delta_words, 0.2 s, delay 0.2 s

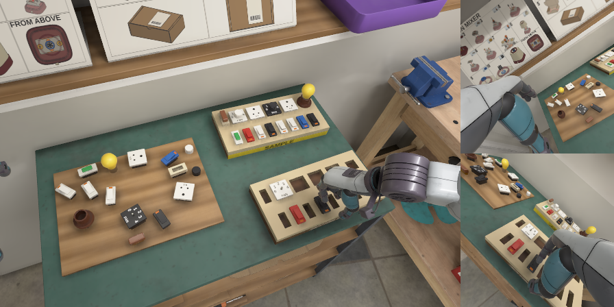R 324 765 369, 12 98 -14, -56 18 81, 25, tips 21 26 153, 22 90 154, 9 54 92. L -327 449 198, 0 100 0, 35 0 -94, 119, tips 22 14 152, 30 -130 154, 6 -130 154. Base. Camera 862, 5 82 57, 100 -5 0

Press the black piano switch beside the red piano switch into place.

R right 3 down 3 near 4 cw 12 tipleft 1 open 1t500500501i500501500m500500500 L right 0 B500500500
